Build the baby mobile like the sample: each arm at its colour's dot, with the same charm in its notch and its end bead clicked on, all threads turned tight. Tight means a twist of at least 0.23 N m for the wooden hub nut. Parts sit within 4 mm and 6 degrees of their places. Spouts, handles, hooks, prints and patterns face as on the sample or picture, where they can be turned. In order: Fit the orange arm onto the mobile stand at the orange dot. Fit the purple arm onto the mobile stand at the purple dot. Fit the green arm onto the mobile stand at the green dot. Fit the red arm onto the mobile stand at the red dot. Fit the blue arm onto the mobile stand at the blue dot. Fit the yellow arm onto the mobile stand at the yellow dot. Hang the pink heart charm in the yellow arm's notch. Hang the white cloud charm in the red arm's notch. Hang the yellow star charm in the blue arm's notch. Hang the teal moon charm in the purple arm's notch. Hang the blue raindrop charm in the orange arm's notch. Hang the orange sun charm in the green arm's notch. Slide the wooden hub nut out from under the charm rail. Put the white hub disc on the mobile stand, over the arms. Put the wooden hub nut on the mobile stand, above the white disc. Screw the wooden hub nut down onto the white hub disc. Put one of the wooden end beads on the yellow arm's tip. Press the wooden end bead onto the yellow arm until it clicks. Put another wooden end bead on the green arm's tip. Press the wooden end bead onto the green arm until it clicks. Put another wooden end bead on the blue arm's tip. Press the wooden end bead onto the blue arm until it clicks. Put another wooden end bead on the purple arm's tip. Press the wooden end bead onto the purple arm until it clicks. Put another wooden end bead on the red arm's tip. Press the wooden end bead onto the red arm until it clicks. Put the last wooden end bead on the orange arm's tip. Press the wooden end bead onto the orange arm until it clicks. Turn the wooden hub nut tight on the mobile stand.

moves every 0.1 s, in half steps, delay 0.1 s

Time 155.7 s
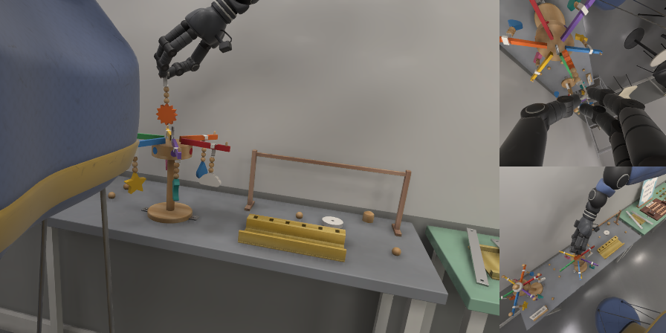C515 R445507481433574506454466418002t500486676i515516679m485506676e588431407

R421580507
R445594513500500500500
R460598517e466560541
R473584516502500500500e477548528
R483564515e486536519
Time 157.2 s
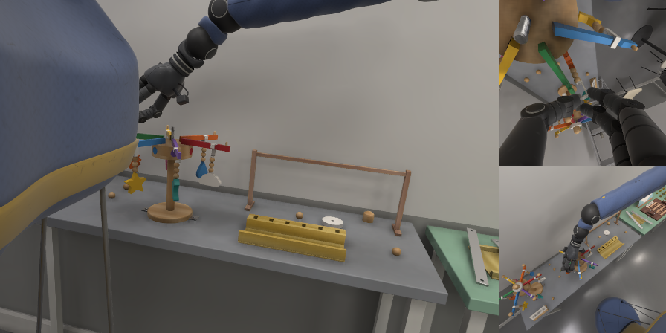C515 R424539487434575506455466418002t500486676i515516678m485506676e573448427

hold
R498502502
R500506504498502500500
R499510508496502502500
R501514512496502502500
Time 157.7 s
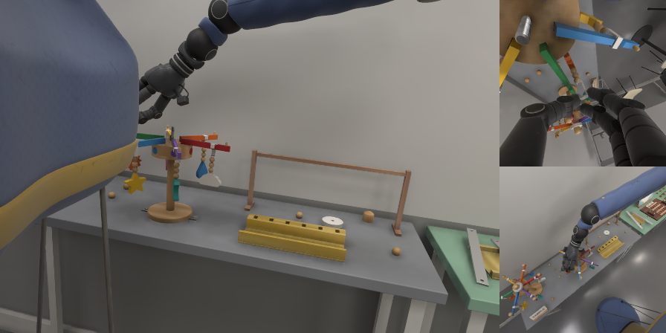C515 R425540487433574506454465418002t500486676i515516678m485506676e573450428

R503516516498502500500
R503514514498502500500
R501510512
R499508510
R499508508
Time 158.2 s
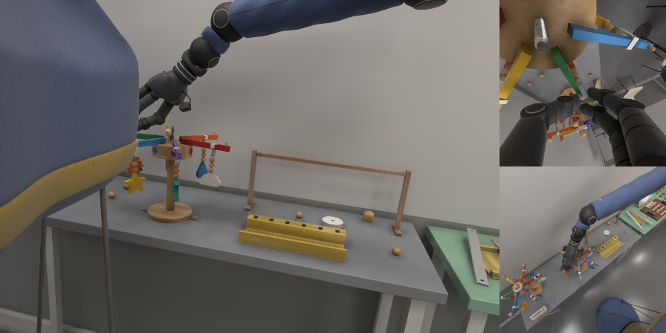C515 R426544491433574505453463420002t500486676i515516678m485506676e572452428

R500510504
R500510502
R498510500
R498506500
R498504500
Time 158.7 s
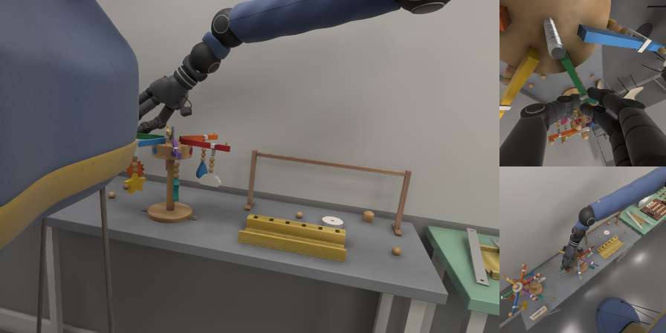C515 R426547492433574505453463420002t500486676i515516678m485506676e571454429

hold
hold
hold
Rt500503499i500495498
Rt500501500i500499500
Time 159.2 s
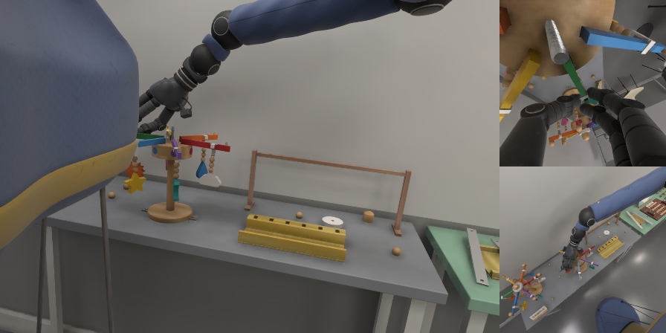C515 R426548492433574505453463420002t500486676i515516678m485506676e571454429

Rt500498500i500501500m500502500
Rt500497500i500503500m500503500
Rt500496499i500504499m500505500
Rt500492500i500507500m500512501
Rt500494500i500504500m500512502
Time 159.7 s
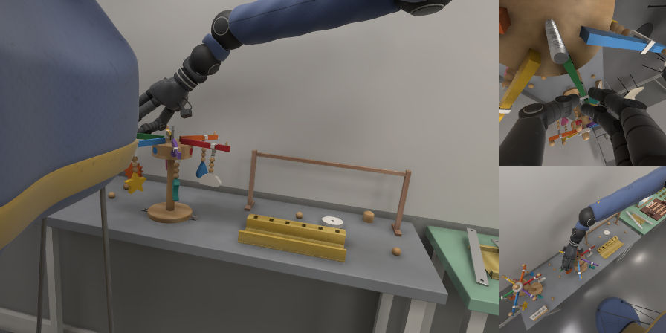C515 R426548492433574505453463420008t500483676i515519678m485508676e571454429

Rm500510502
Rm500506501
Ri500499500
R498494498t500499500
R496488498
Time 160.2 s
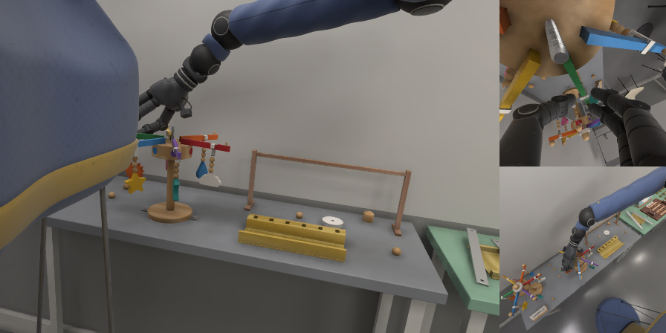C515 R426547492433574505453463420023t500477676i515523678m485522678e571454429

R502480496500504500500e508486495
R514472495502508500500
R539464491502516500500t500492500i500508499m500509500
R565460486504528500500
R592460486506540501500i500507500
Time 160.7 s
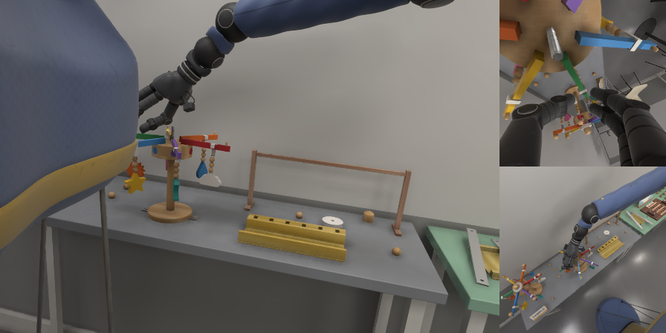C515 R430542492433574510448464423027t500474676i515524678m485524678e576451424

R608464483506546501500
R616470482506548501500
R620478482506546501500e575494380
R620490484506540501500e566496381
R620502484506534499500e556506382
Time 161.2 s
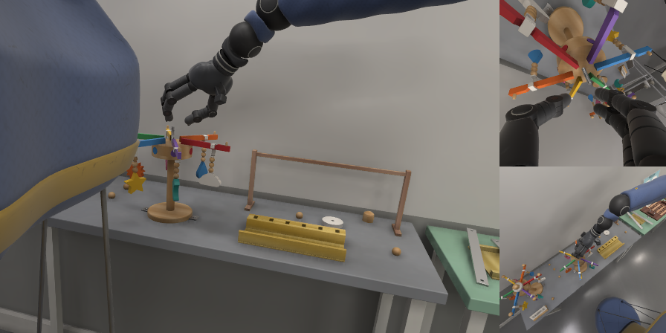C515 R462533488444572541420467450040t500468676i515530678m485531678e600450390

R620516484504528498500e550512386
R622524486502524498500
R622530486502520498500
R620532486502520498500e530516390
R620536484502518498500e527514396
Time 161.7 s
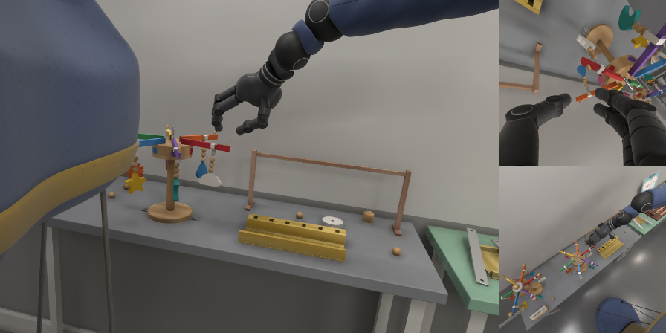C515 R492538486455571554411469467040t500468676i515530678m485531678e609453367

R616542482502516498500e520510403
R614552482502516498500e516518409
R613548488504516498500e511516417
R611556490504522498500e506518430
R609560497504532498500e502518450
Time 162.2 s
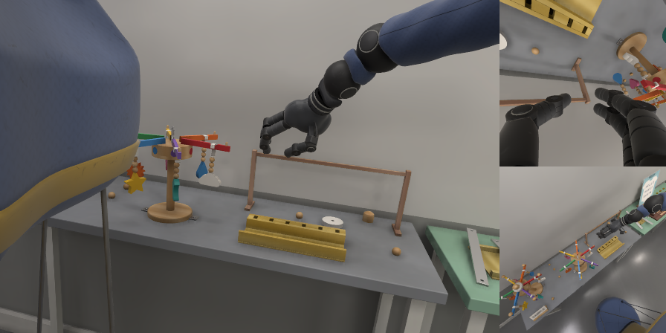C515 R524550482465570562407470480040t500468676i515530678m485531678e614456343

R604558505504542496500e503514468
R603560511505550494500
R603560515506554495500
R605560517507556493500
R603560517505558492500
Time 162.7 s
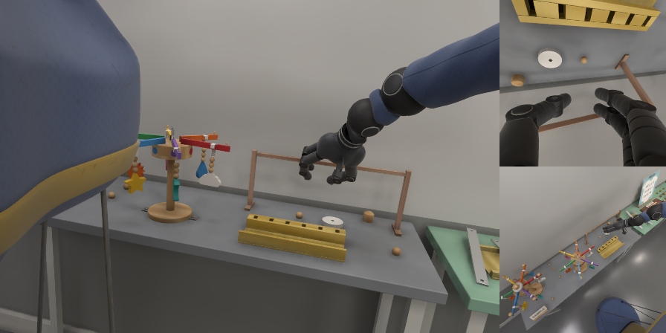C515 R554567484492568573405472515040t500468676i515530678m485531678e614461336

R603560519505558492500e492530549
R599558521505554492500e491528557
R587552520503550492500
R571542520503540492500
R551532518503530494500
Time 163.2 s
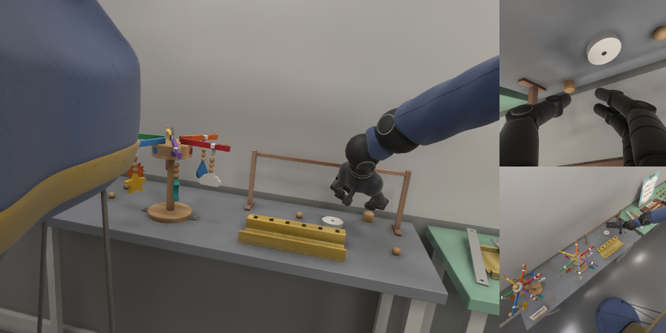C515 R584585489534565568423477560040t500468676i515530678m485531678e612470349

R531520515500518496500
R513510513500508498500
R503506508
R500502504
R498498502
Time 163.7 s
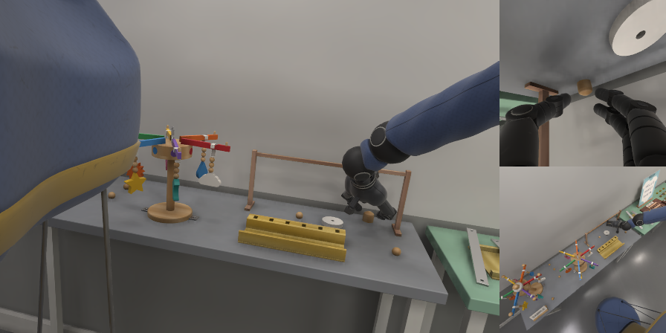C515 R591590493542564565430478568040t500468676i515530678m485531678e610473354

hold
hold
hold
hold
R498500502
R499504506
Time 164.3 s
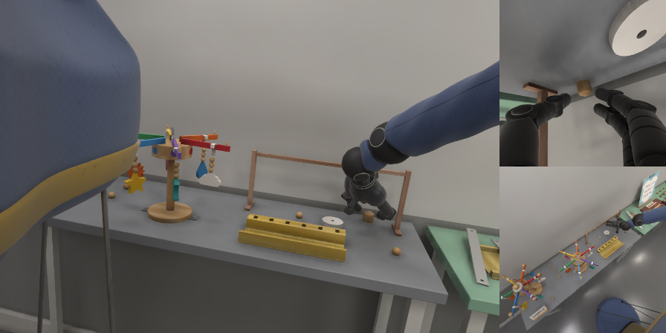C515 R591590493542564565430478568040t500468676i515530678m485531678e610473355

R501508510
R503510514
R507512517
R509512517t500504500i500496500m500497500
R505510512i500495500m500496500e494504520
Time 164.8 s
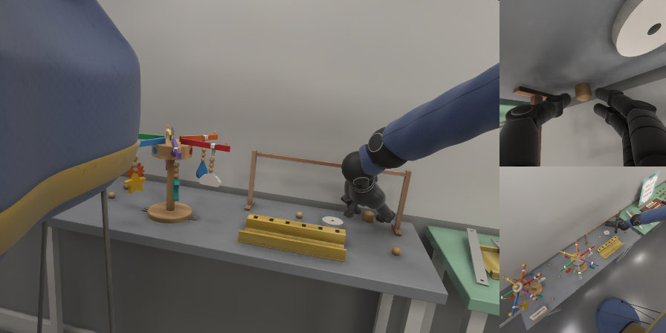C515 R593594497542564564430478568039t500469676i515530678m485530678e609475359

R503506508t500504500i500495500m500496500
R502500504t500504500i500495500m500496500
R500498502t500504500i500495500m500496500
R498496500t500504500i500495500m500496500
Rt500499500i500499500m500496500
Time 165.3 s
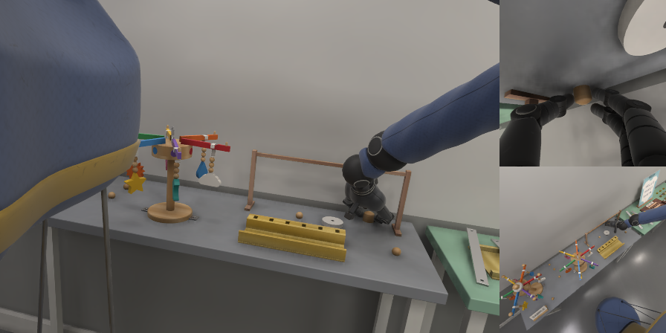C515 R594595499542564565430478568027t500474676i515524678m485525678e608475360

Ri500500499m500496500
Rm500496500
Rm500496501
Rm500496500
Rm500495500
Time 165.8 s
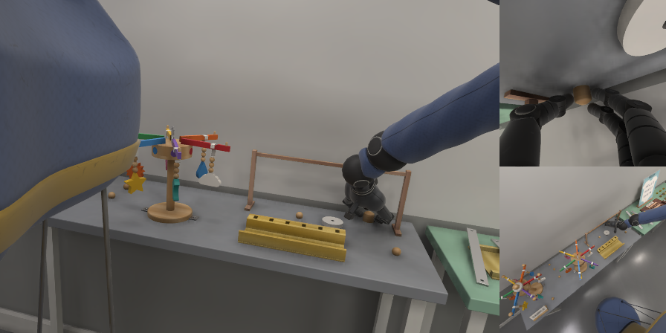C515 R594595499542564565430478568026t500473677i515524678m485519678e608476361

Ri500501500m500495500
Rm500495500
Rm500495500
Rm500495500
Rm500495500
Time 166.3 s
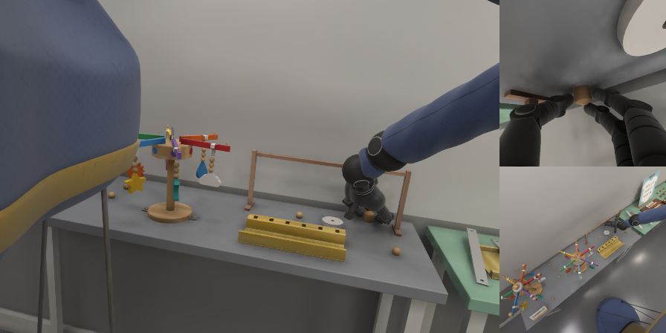C515 R594595499542564565430478568023t500473676i515525678m485512678e608476360

Rt500501500m500499499
Rt500504499i500498499m500498498
Rt500503499i500498500m500499499
R498496496
R497494494m500499500
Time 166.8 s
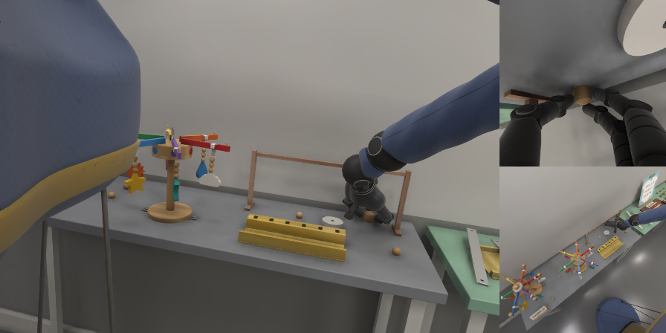C515 R594595498542564565430478568020t500474676i515524678m485510678e608475360

R495492488
R494492481i500498499
R491492469
R489492461t500502499m500498499
R488494451t500502500
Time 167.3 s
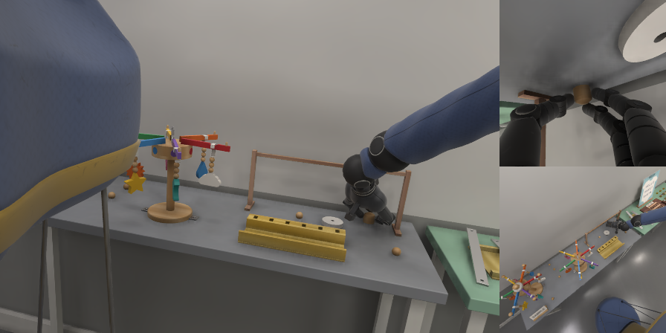C515 R592594492542564564430478568020t500474676i515524678m485510678e610475355

R487496445
R485498440m500499500e507492464
R487498443i500498500
R488498451
R490502455t500503499
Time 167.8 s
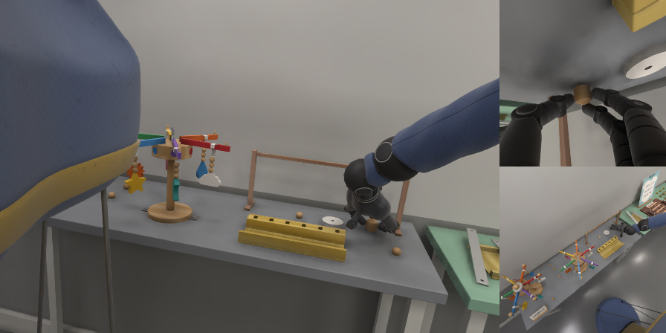C515 R590594479542564564430478568019t500475676i515524678m485509678e612473347

R491502467i500497499m500498499
R492502477
R495500488
R497500494t500502500m500499500
Rt500501500i500499500
